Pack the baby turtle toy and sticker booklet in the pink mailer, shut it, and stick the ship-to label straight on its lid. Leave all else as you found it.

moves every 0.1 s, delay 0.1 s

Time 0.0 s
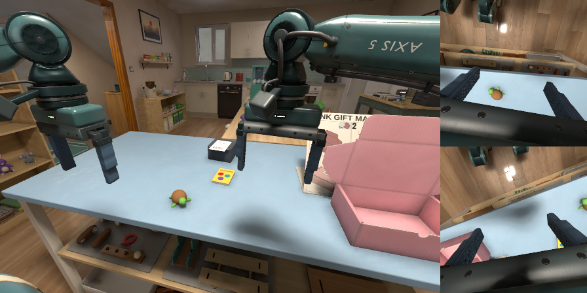C523 R525544321499600500407499538110e579502271 L437545323501600501407500537110e382508274 E521524

hold
R500498500 L500498500
R500494500e500494500 L500494500e500494500
R500488500e500488500 L500489500e500488500
R500483500e500482500 L500483500e500483500
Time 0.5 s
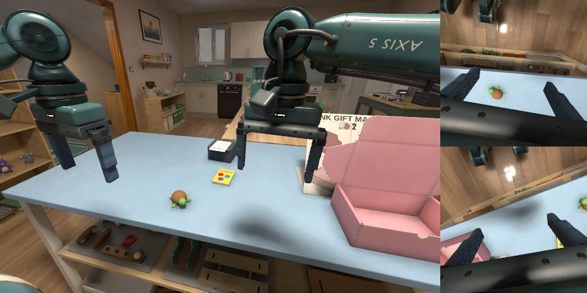C523 R525543321499600500407499538110e579503270 L437545323501600501407500537110e382509274 E521524

R500478500e500480500 L500478500e501479500
R500473500e499477500 L500473500e502475499
R500475500e499477500 L500475500e501476500
R500477500e500477500 L500477500e500478500
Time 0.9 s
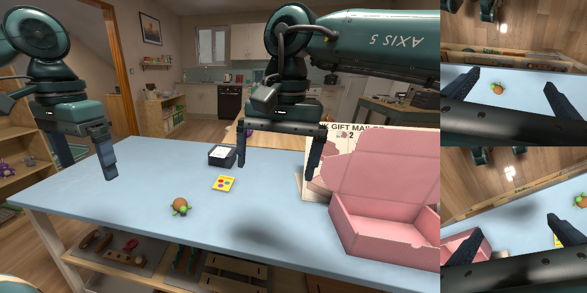C523 R525542321499600500407499538110e579503271 L436544323501600501407500537110e383509274 E521524

R500479500e500478500 L500479500e500478500
R500479500e500478500 L500478500e500478500
R500478500e500478500 L500478500e500478500
R500478500e500478500 L500478500e500478500
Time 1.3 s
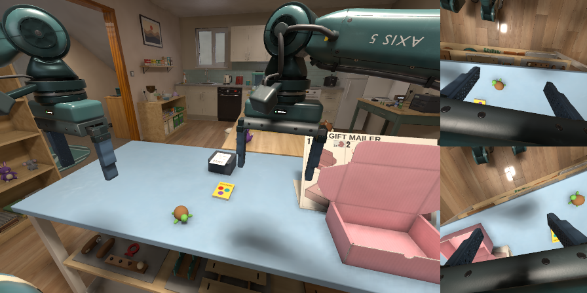C523 R525542321499600500407499538110e578503270 L436544323501600501407500537110e383509274 E521524

R500478500e500478500 L500478500e500478500
R500478500e500478500 L500478500e500478500
R500478500e500478500 L500479500e500479500
R500479500e500479500 L500480500e500479500
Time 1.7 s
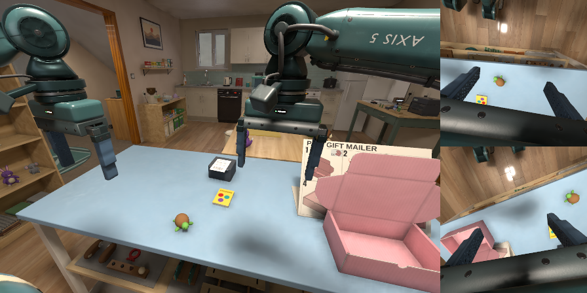C523 R525542321499600500407499538110e578503270 L436544323501600501407500537110e383508274 E521524

R500480500e500479500 L500480500e500480500
R500480500e500480500 L500480500e500480500
R500481500e500480500 L500480500e500480500
R500480500e500480500 L500480500e500480500
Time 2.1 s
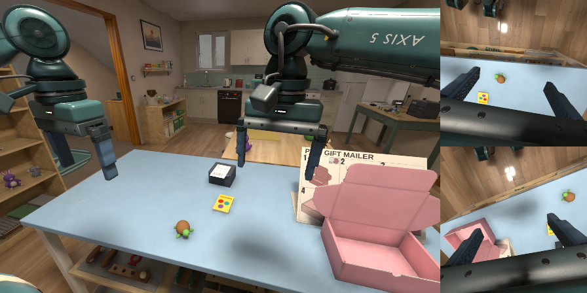C523 R525542321499600500407499538110e578503270 L436544323501600501407500537110e383508274 E521524

R500481500e501480500 L500480500e500480500
R500483500e501481501 L500483500e499482501
R500489500e502485501 L500489500e498486501
R500495500
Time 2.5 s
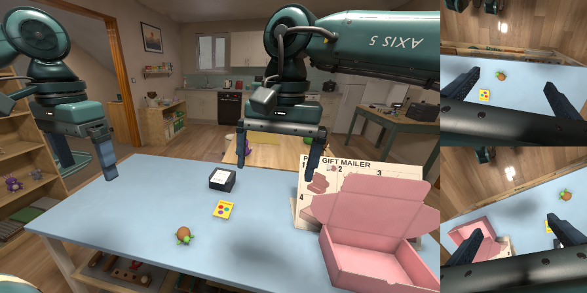C523 R525543321499600500407499537110e579503271 L436545323501600501407500537110e382509274 E521524

L500499500
hold
hold
hold
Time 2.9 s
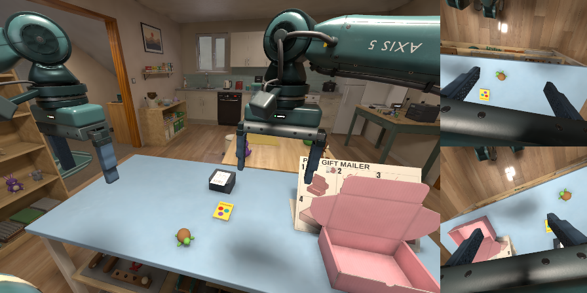C523 R525544321499600500407499538110e579503271 L437545323501600501407500537110e382508274 E521524

hold
B504501507
B511503520
B519505537
B526507551
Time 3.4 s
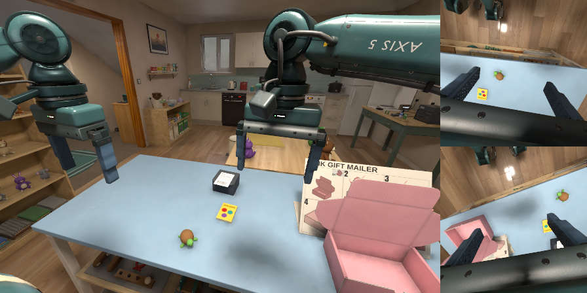C523 R525544321499600500407499538110e579503269 L436545323501600501407500537110e383508275 E521524

B531508562
B535510569
B537511573
B537511573
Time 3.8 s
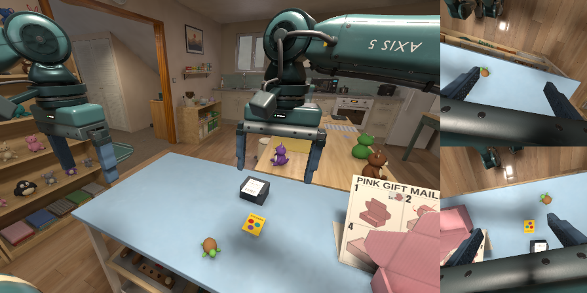C523 R525544321499600500407499538110e580502266 L436545323501600501407500537110e383508275 E521524

B535510568
B530509560
B525507549
B517504535
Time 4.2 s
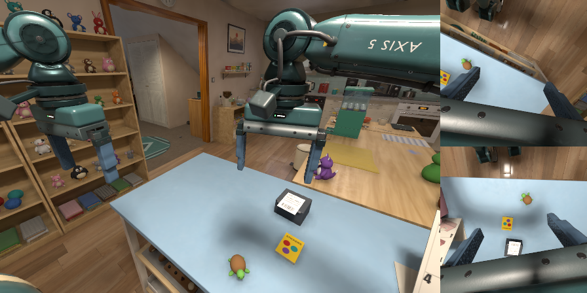C523 R525544321499600500407499538110e579502270 L436545323501600501407501537110e382508274 E521524

B509502519
hold
hold
hold
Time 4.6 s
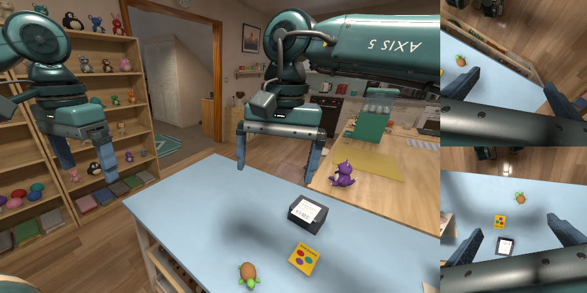C523 R525544321499600500407499538110e579502271 L437545323501600501407501537110e382508274 E521524

hold
hold
E492506
E469522
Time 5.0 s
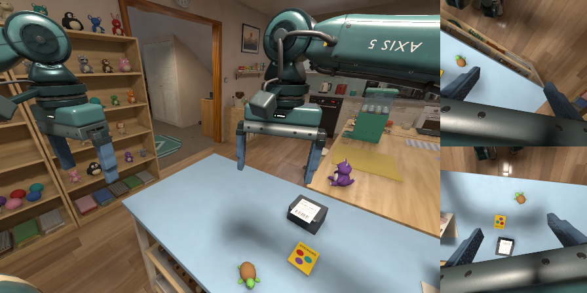C523 R525544321499600500407499538110e579502271 L437545323501600501407500537110e382508274 E521524

E441541
E421554
E424552
E447536
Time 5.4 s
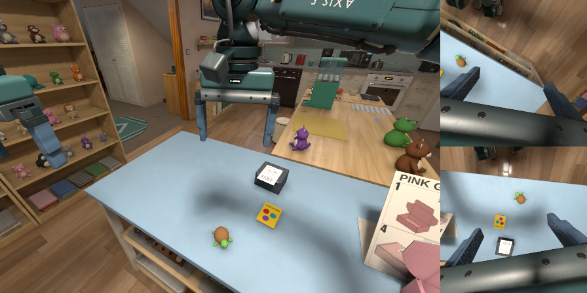C533 R502540325499600500401499515110e567499289 L416542307501600501401500515110e374505247 E508534

hold
hold
hold
hold
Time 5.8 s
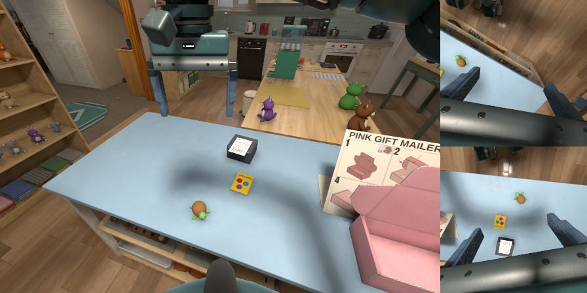C538 R489538326499600500400499501110e558497299 L406540296500600501400500501110e373503231 E500539

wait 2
R500507501495507502492 L500500500500500500478
R500516503489514505500
R500526506482523507500
R499530508477530509500
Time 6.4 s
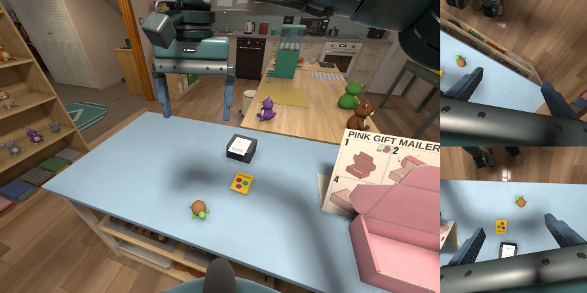C538 R489541326496600493401497511102e559500301 L406540296500600501400500501096e373503231 E500539

R498532509475534508500
R497531510475535507500
R496529511475535506500e514530509
R496527514474535505500e513529507
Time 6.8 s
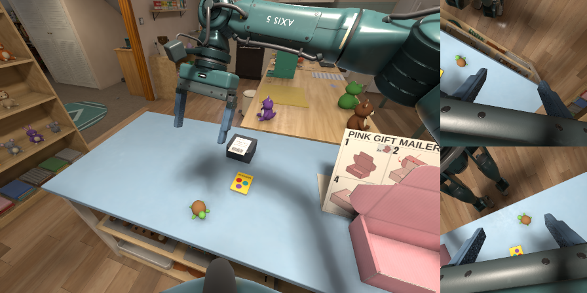C538 R488553329478592469414496550102e563513307 L406540296500600501400500501088e373503231 E500539

R496526516474534504500
R496526517475534504500
R496526519475535503500
R497525521474535502500
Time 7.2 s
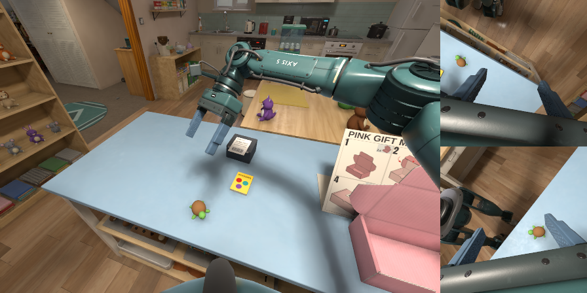C538 R487564335452575455449517584102e569526309 L406540296500600501400500501088e373503231 E500539

R497525523474534502500
R496525524474534503500
R497524525474534503500
R497523525474534502500e512519497
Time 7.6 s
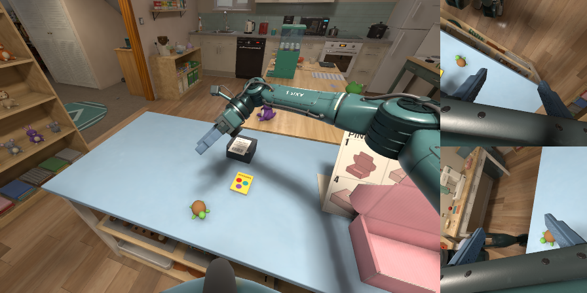C538 R485576346424554463497554584102e574538309 L406540296500600501400500501088e373503231 E500539

R497523526474534502500e513516495
R497523526474534503500e511516496
R497522524473534504500
R498519523474534504500
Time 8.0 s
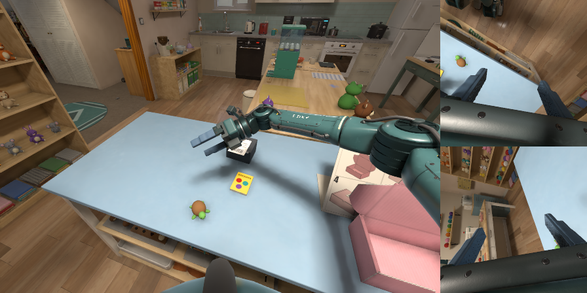C538 R484585356411541483526579556102e579547308 L406540296500600501400500501088e373503231 E500539

R499519521474534504500
R500518520473534504500 L500502500500500499500
R501517518473534504500 L502513504500498494500
R503515516475533504500 L504526507499495488500
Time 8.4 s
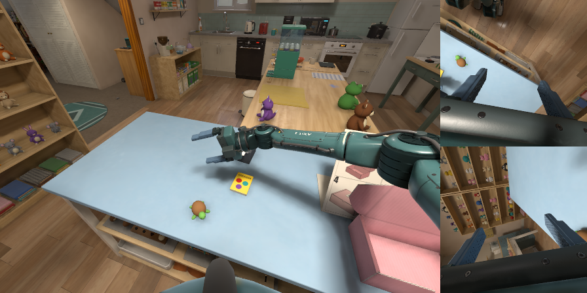C538 R484595366408535518535594498102e583551306 L406540296501600501400501501088e373503231 E500539

R505512512478528503500 L506534509499492484500
R506510508482524503500 L507536510499491482500
R506509506484521502500 L509537510499491481500e489541501
R509511506481525502500 L514542514498488477500e496518492
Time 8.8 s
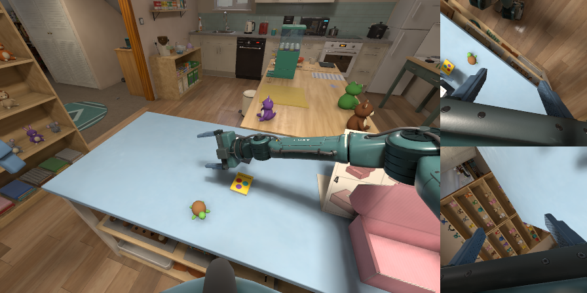C538 R486600371419540543520587456102e584548306 L409553299522598501403522491088e367518233 E500539

R513512505478530503500 L520546520497483471500e499506491
R518515503476533503500 L528545528495482466500
R522517503475534503500 L536539536492484464500
R524517503476534503500 L543531539489489468500
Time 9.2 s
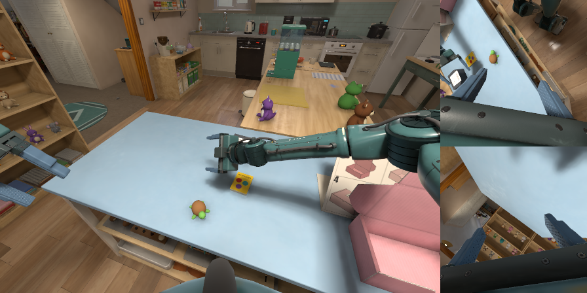C538 R490604373435550557496573431102e581540307 L416569306553585503418551474088e365526233 E500539

R524518502478532502500 L548523536487495475500
R526519502479532502500e491496502 L553519532486501482500
R528520502478534503500 L559520528485504489500e530563558
R529522501477536503500 L563525522485507498500e536544559
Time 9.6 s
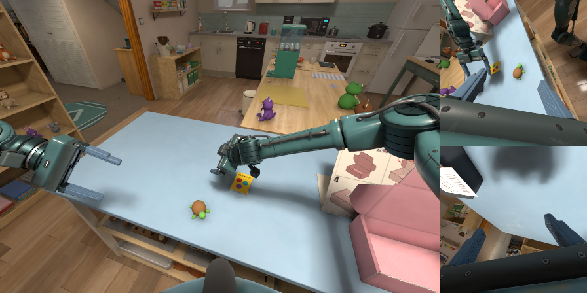C538 R502612374465570562451543424102e577536309 L438582322584554497451573453088e368557252 E500539

R528521500478537504500 L564531515486509506500
R526521497478537504500 L560539508488509515500
R523519496479537504500 L555548503492508524500
R520517495479538505500 L546555502497507532500
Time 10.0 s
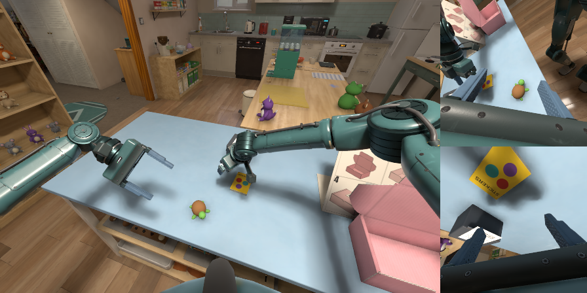C538 R513621373490587548415517451102e573539310 L465594328578558475439558446088e385572276 E500539

R517515493480538505500e487514502 L534559503503505537500
R513513492481538505500e486512501 L521556507510504539500
R509511491481538506500e484514502 L509549514517503538500
R505508491483535506500 L502537519520503533500
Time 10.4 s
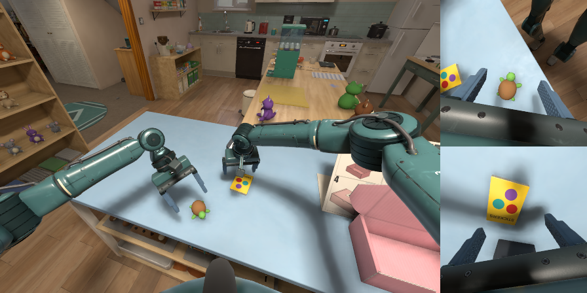C538 R520627371502597525400503494102e568544310 L479615329544585471417527452088e403573293 E500539

R502505492486527504500 L498524520519502525500
R500502494491517503500 L497513515514502515500
R500500497496508501500 L498505507508501507500
L500501502
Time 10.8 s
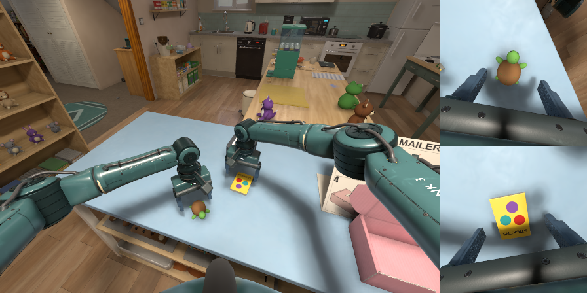C538 R522630367501600502408500539102e563550310 L480628337503600496409501459088e414571299 E500539

hold
hold
R501504501 L501504500
R503509502 L502510501
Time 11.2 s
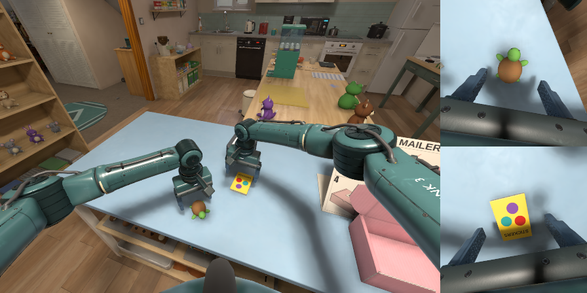C538 R522630367500600500409500543102e563550310 L480629338500600501409500459088e414571300 E500539

R504517503 L503518502499500500500
R504522504 L503523503
R503525503501499500500 L503525501
R501523502 L502523500500500499500
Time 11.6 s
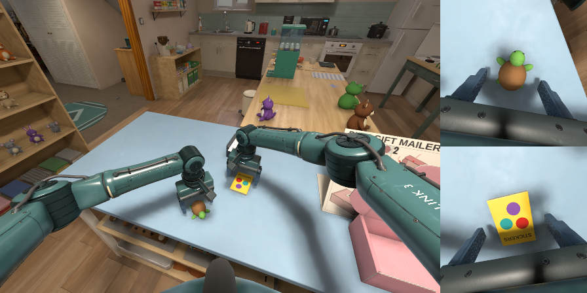C538 R524638368500600500409500542102e561554310 L481637339500600500409500459088e417574299 E500539

R501517500 L500518500
R500510500 L500511501
hold
R500502500
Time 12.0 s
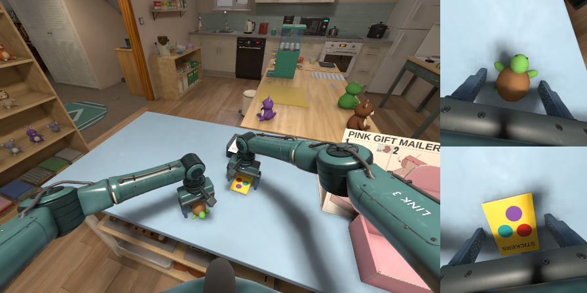C538 R524644369500600501409500542102e558559309 L481643339500600500409500459088e418577298 E500539

hold
hold
R500502500500500500460 L501502499500500500460
R500502500500500500460 L501502499500500500460
R500502500500500500461 L501502499499500500460
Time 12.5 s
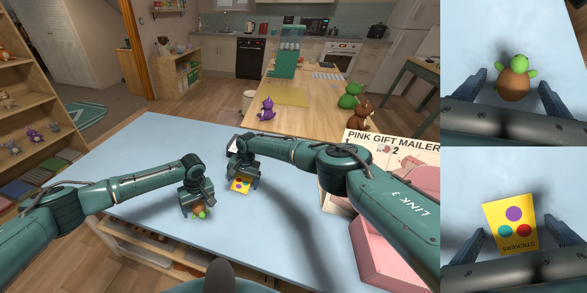C538 R524644369500600501409500542096e558559309 L481643339500600500409500459088e418577298 E500539

L500502500499500500460
L499502500500500500460
L498502500500500500467
hold
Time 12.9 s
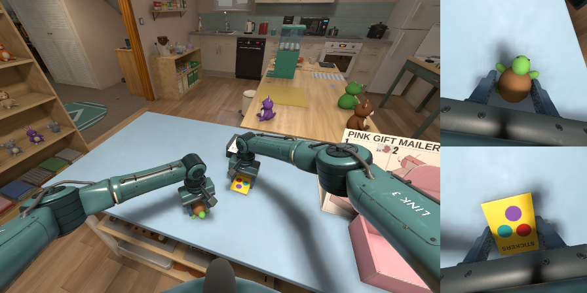C538 R524644369500600501409500542070e558559309 L482643340500600500408500460058e418577298 E500539

hold
R499499500 L500499500
R499495500 L500495500e498495502
R501486500 L499485500e496491504
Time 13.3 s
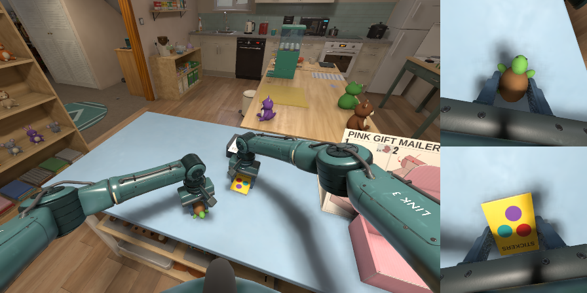C538 R524644369500600501409500542070e558559309 L481643339500600500409500460042e418577298 E500539

R502475498 L498472500e492487504
R504465494500499500500e523472503 L494462498500502500500
R508458488500497500500e532466501 L489455495501504500500
R513454481501495500500e538463499 L484450492502506500500
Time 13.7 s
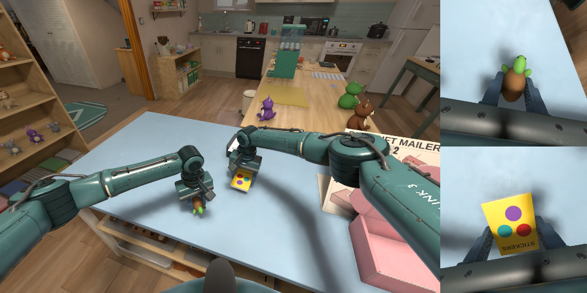C538 R524637368500600501409500541070e564552310 L481635339500600500408500460034e415572300 E500539

R517453475501494500500e544463493 L478447489502507500500
R519453471501493500500e543465488 L475447488501508500495
R520453469501493499500e540468485 L474447487501509500500
R520453469501492499500e537470482 L474447487502509501500
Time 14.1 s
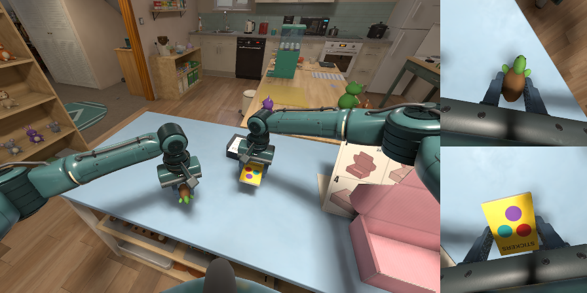C538 R531615358500600503406499533070e582537307 L472612334501600502405501469033e404563298 E500539

R520453470501492499500e535472479 L473447486502509501500
R520453470500492500500e532474477 L473447487502509501500e476468489
R520453470501492499500 L473447487502509500500e476460487
R520453469501492499500 L474447486502509500500e477457484
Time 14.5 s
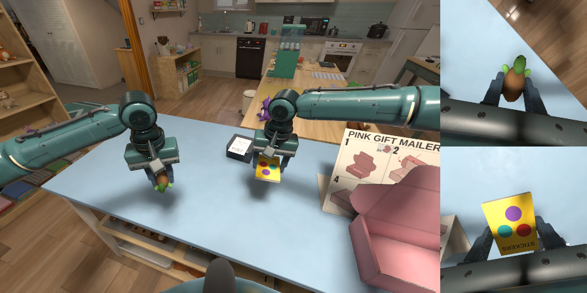C538 R539595345500600506402499522070e597525298 L461589329500600506402501482032e393551294 E500539

R520453469501493499500 L474447486501509500500
R520453470501493500500 L476450487501509501500
R520454470501492499500 L478456489501508501500e484465480
R518456472501492499500 L483465492501506500500e488467482
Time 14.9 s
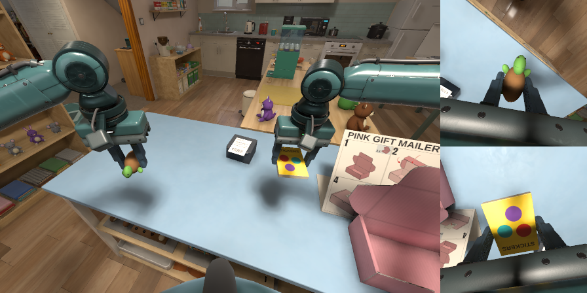C538 R546579334501600508401499513070e609517287 L451571324501600508400501493032e384538287 E500539

R516460474500493499500 L489476494501503500500e492480487
R512469481500495500500 L494488497500502500500e497491494
R508480488500497500500 L498496500500501500500
R505489494
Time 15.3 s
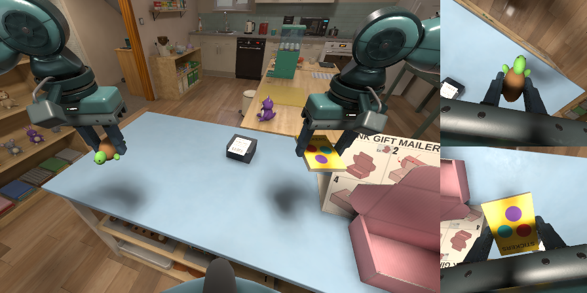C538 R553560321500599510400500502070e616513276 L444557321500600509400500500032e381528282 E500539

R502495497 L500500500
hold
hold
hold
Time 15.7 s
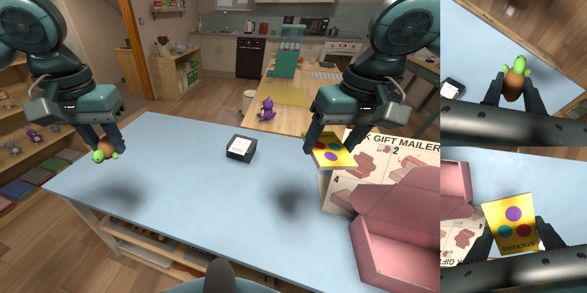C538 R554557319500599510400500501070e617513274 L444557321501600509400501500032e381527281 E500539

B499499499
B498497498
B497493496
B496489495
B494486493
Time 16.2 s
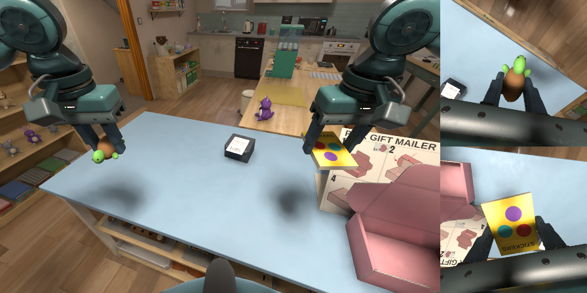C538 R554557319500599510400500501070e616513275 L444557321501600509400501500032e380528281 E500539

B492483491
B491479489
B489476487
B488473485
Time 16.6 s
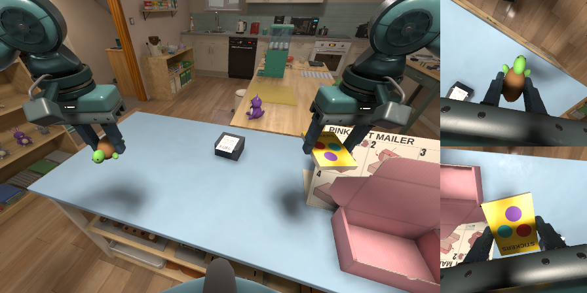C538 R554557319500599510400500501070e616513275 L444557321501600509400501500032e379528281 E500539

B487471484
B486468483
B485466482
B484464481
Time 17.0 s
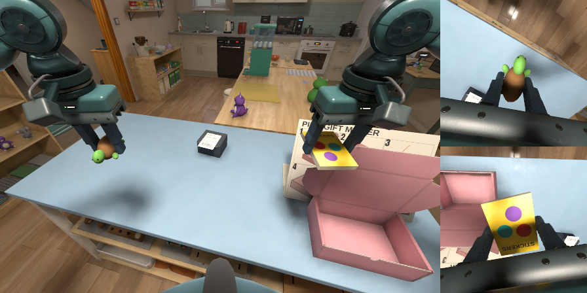C538 R554557319500599510400500501070e615513276 L444557321501600509400501500032e378527281 E500539

B483463480
B483462480
B483461479
B482460479
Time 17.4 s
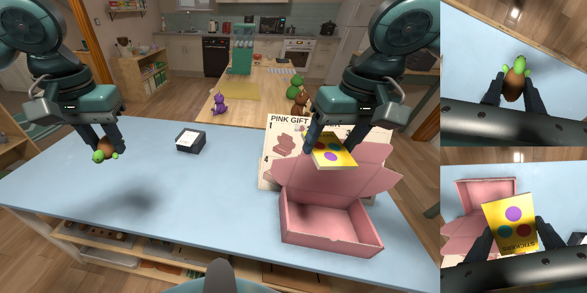C538 R554557320500599510400500501070e614513276 L444557321501600509400501500032e378528281 E500539

B482460479
B482460479
B482461479
B483462479
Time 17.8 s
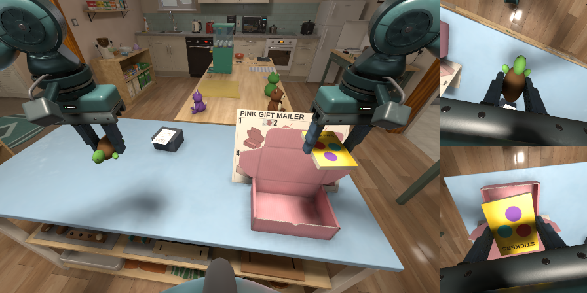C538 R554557319500599510400500501070e614513276 L444557321501600509400501500032e378528281 E500539

B484463480
B484464481
B485466482
B486468483
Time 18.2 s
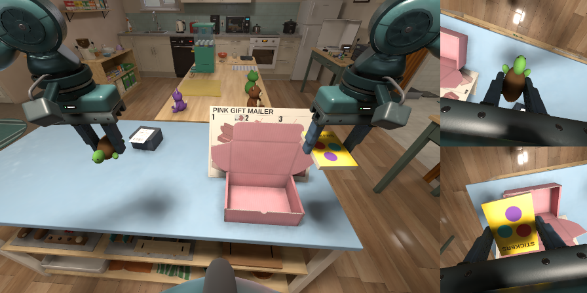C538 R554557319500599510400500501070e615513276 L444557321500600509400500500032e378527281 E500539

B487471484
B488473486
B489476487
B490479489
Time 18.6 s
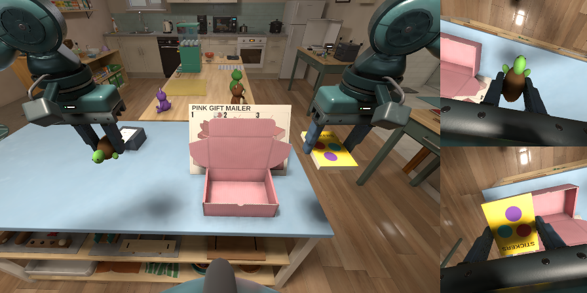C538 R554557320500599510400500501070e615513275 L444557321501600509400500500032e379528281 E500539

B492482490
B494486492
B496489494
B497493496
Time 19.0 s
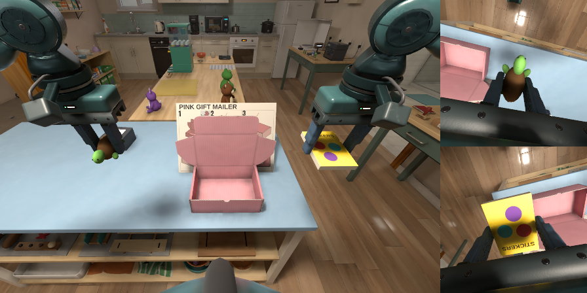C538 R554557320500599510400500501070e617513275 L444557321500600509400500500032e380528282 E500539

hold
hold
hold
hold
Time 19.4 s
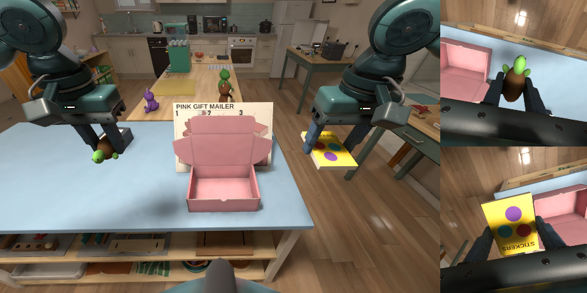C538 R554557320500599510400500501070e617513274 L444557321500600509400500500032e380528282 E500539

hold
hold
hold
R496505503 L501505503
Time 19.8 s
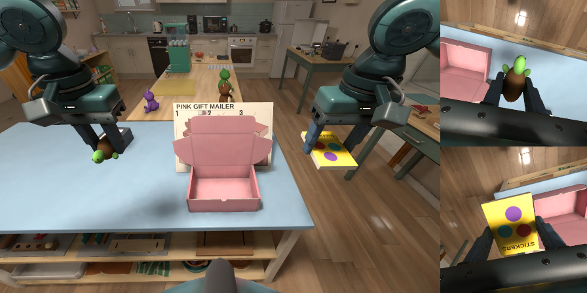C538 R554557320500599510400500501070e617513274 L444557321501600509400501500032e380528281 E500539

R492511507 L503512506
R485522514499500500500 L505523512499500500500
R478531520498500500500 L507533517498500500500
R471540525498500500500 L510543523498500500500
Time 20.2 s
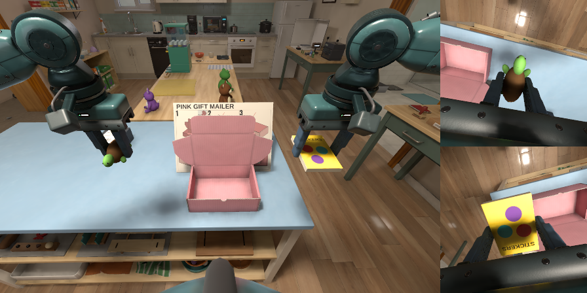C538 R551562323500600510400500501070e614513278 L445562323501600509400500500032e381529283 E500539

R468545528498500500500e469510535 L512549526498500500500
R466547530498500500500e466513535 L512552527498500500500
R466547530499500501500e462517534 L512553528498500500500
R465547530499500501500e463521530 L512554528498499500500
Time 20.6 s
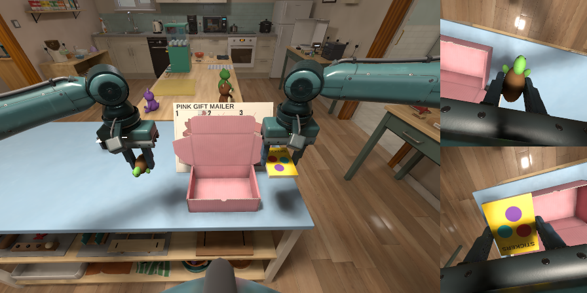C538 R539580334501600506400501501070e602518293 L450581333500600505400500501032e387537290 E500539

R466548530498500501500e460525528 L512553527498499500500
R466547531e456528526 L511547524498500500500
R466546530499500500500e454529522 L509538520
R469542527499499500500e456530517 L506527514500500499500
